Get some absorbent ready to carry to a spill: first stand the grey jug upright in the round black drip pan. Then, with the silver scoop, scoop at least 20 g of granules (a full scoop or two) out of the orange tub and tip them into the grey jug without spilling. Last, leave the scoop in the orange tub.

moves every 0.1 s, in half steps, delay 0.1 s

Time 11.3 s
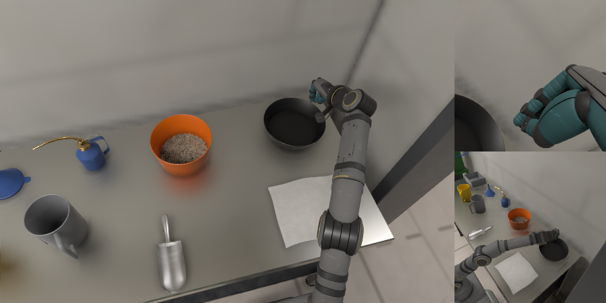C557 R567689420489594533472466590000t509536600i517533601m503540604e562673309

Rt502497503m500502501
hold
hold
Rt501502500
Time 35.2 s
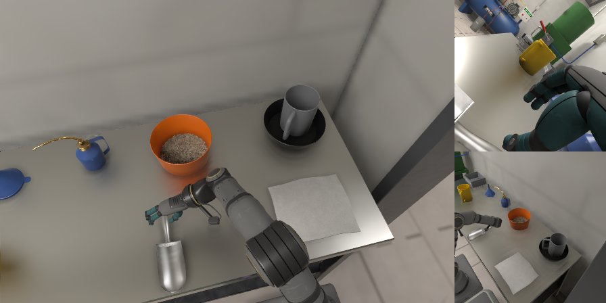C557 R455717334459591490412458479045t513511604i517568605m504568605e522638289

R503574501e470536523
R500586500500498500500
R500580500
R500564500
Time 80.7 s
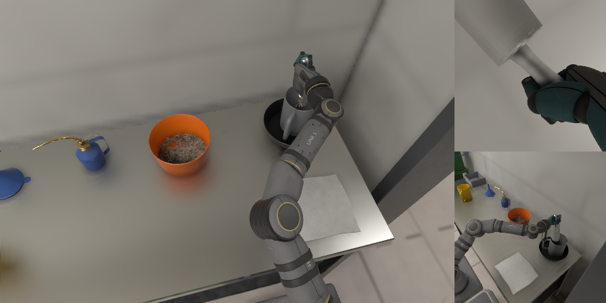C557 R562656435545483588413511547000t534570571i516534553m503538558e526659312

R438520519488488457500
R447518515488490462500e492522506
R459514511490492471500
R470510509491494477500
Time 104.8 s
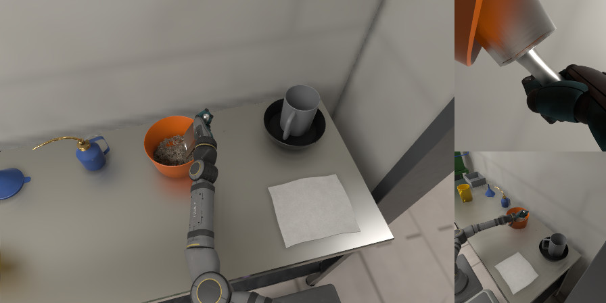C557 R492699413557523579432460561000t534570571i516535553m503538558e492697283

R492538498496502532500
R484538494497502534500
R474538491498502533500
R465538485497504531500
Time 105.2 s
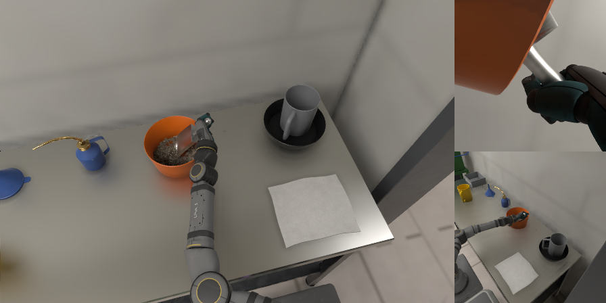C557 R491706413552535578440450563000t534570571i516535553m503538558e492698282

R456536482497506527500
R458528481495508525500e495476496
R463520482496506522500e495474496
R479514488497504527500
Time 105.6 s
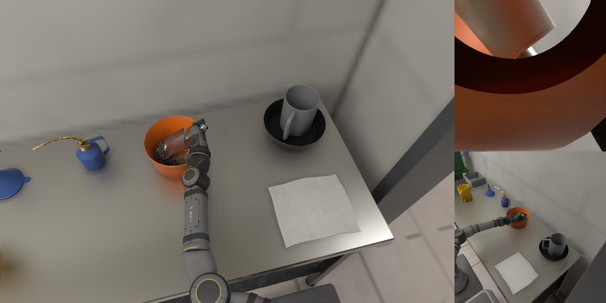C557 R485711411548544576451442565000t534570571i516535553m503538558e492696281

R497510492496502529500
R511504498497502534500
R519502499498500536500
R519502499499500537500
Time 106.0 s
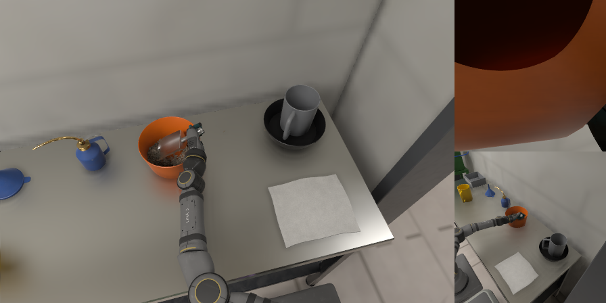C557 R483714409541554574463436567000t534570571i516535553m503538558e491694280

R519504499499500537500
R517504500500500539500
R517506500499500537500
R514504500499500537500
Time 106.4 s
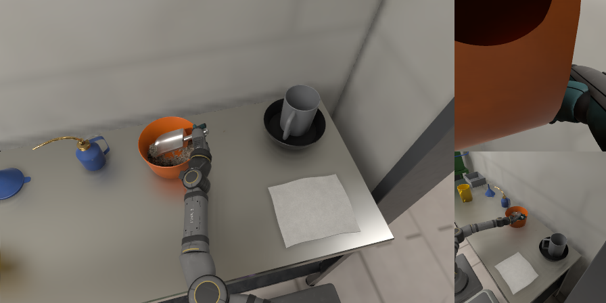C557 R485715409531560574474431567000t534570571i516535553m503538558e491695279

R513504498499502537500
R512502499499500537500
R511502502497500538500
R511500505497500538500
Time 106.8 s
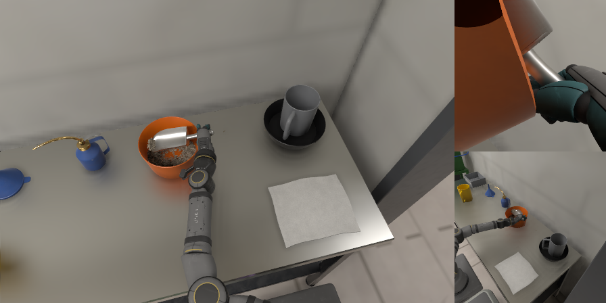C557 R487716408517566573490427568000t534570571i516535553m503538558e491695279

R512498506497500538500
R513496505497500538500
R513494505497498538500
R515492507497498538500
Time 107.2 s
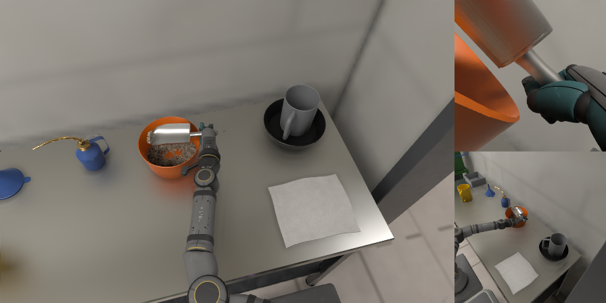C557 R487716409505568573503427568000t534570571i516535553m503538558e491694279

R515492507497498538500
R515492507497500538500
R513492505496500537500
R513494505498500536500
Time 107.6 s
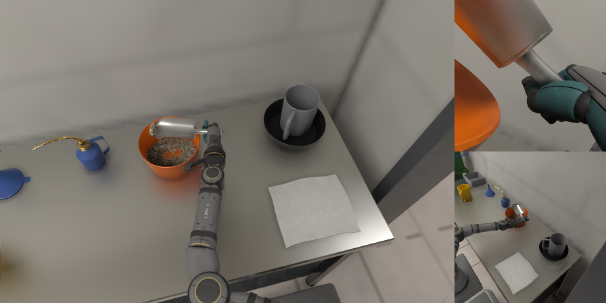C557 R489715410491569572517430569000t534570571i516535553m503538558e491692280

R513494505498500536500
R513494505498500533500
R511494505498500528500
hold
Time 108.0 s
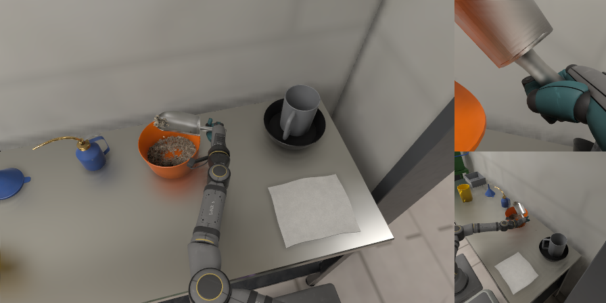C557 R490714411478567571529435570000t534570571i516535553m503538558e491689282

hold
hold
hold
hold
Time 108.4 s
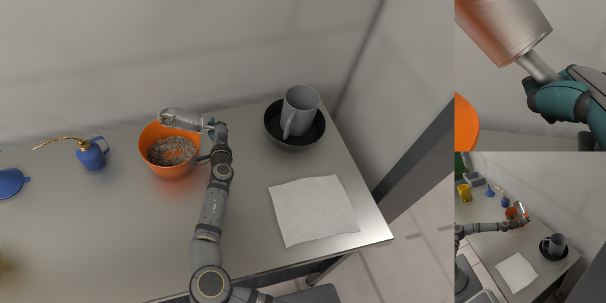C557 R490714411473565571534438571000t534570571i516535553m503538558e492687282

hold
hold
hold
hold
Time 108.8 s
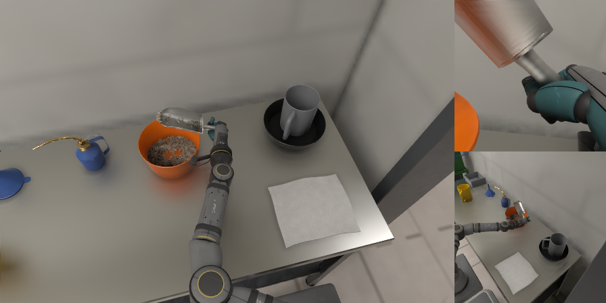C557 R490714411473565571534438571000t534570571i516535553m503538558e492687282

hold
hold
hold
hold
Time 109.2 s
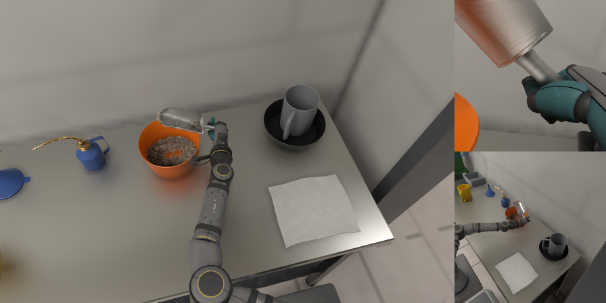C557 R490714411473565571534438571000t534570571i516535553m503538558e492687282

hold
hold
hold
hold
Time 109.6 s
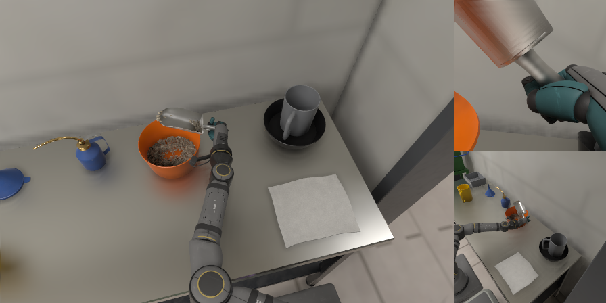C557 R490714411473565571534438571000t534570571i516535553m503538558e492687282

hold
R515496497500504500500
R529494492500510500500
R547490484500518500500
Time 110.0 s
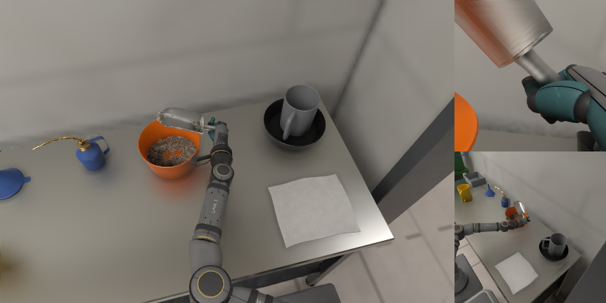C557 R491714411474565571535438570000t534570571i516535553m503538558e492687282

R565486477499526498500
R584484471501536497500
R601482467499542496500
R614482465499548496500
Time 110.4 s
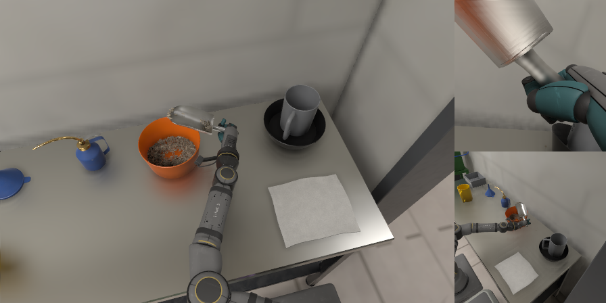C557 R504712407487566574545437563000t534570571i516535553m503538558e490687278

R619484464499550498500
R623486466499552498500
R623490466500554500500
R627492469500554500500
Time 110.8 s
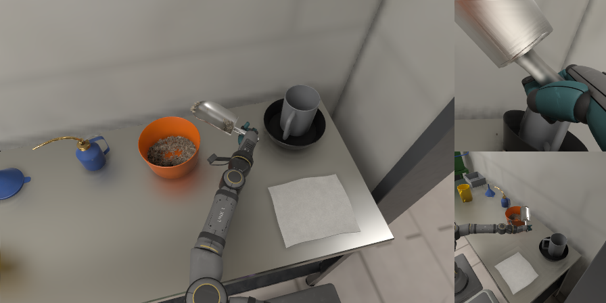C557 R520710402505566575558437552000t534570571i516535553m503538558e490686276

R630494474500552500500
R637496481500548500500
R644498491500544500500
R648502503500534500500
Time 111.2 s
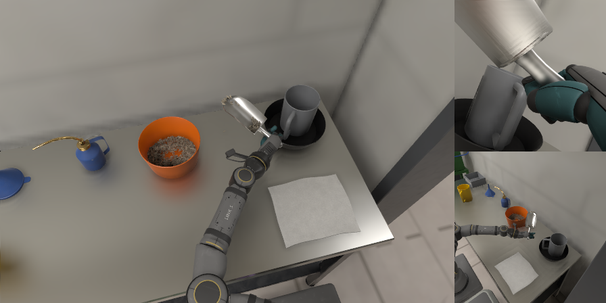C557 R543709398527566570570437532000t534570571i516535553m503538558e491688280

R650506513500526500500
R650508523500518500500e537494582
R650510528500516500500e546494587
R650510530500514500500
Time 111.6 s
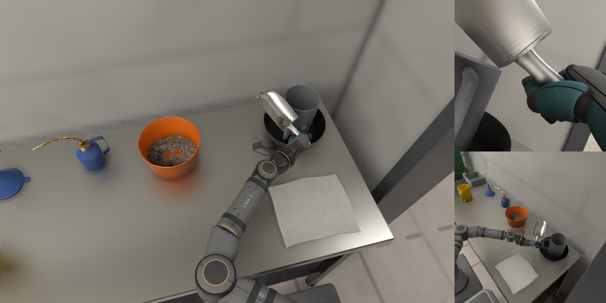C557 R564710400535566567573436524000t534570571i516535553m503538558e494689289

R648510532500512500500
R646506528498510497500
R637500522494510492500
R610486512488508482500
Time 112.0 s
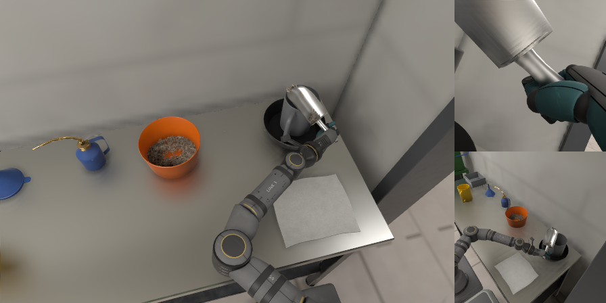C557 R587712405540566564574436519000t534570571i516535553m503538558e503688303

R580472500481506472500
R554460494477504463500
R540452494475500457500
R527446501478496454500
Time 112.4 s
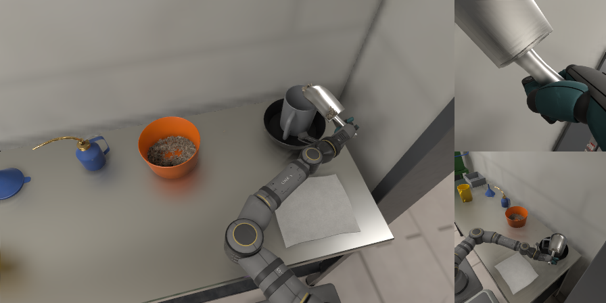C557 R601707405554564554563426525000t534570571i516535553m503538558e511691310

R520440508483492454500
R513438515486488451500
R511436519487486453500
R509436520489486452500
